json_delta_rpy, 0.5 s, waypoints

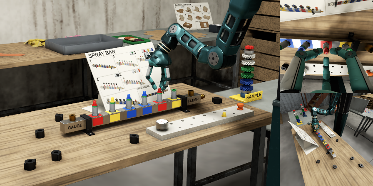R 501 -50 131, 0 0 -100, -69 -72 0, 23, tips 0 -20 153, 17 10 152, -17 10 152. Base. Camera -575 1468 647, 59 -76 -28, -79 -62 0

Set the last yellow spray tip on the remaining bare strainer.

{"arm": {"position": {"x": -64.4, "y": -25.2, "z": 33.4}, "rotation": {"roll": -0.2, "pitch": 0.0, "yaw": -6.0}, "thumb": {"thumb_x": 0.0, "thumb_y": 0.0, "thumb_z": 0.1}, "index": {"index_x": 0.3, "index_y": -0.1, "index_z": 0.0}, "middle": {"middle_x": 0.0, "middle_y": -0.3, "middle_z": 0.0}}}
